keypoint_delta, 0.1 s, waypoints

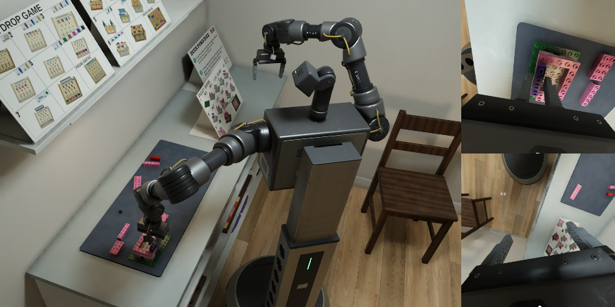R 225 968 1648, 0 100 0, -97 0 -22, 110. L -212 1388 1040, 0 100 0, -95 0 32, 24. Base. Camera 2266, 4 66 75, 100 -6 0

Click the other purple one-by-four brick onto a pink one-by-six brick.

R500500500 L500475505500500500500500500 B500500500
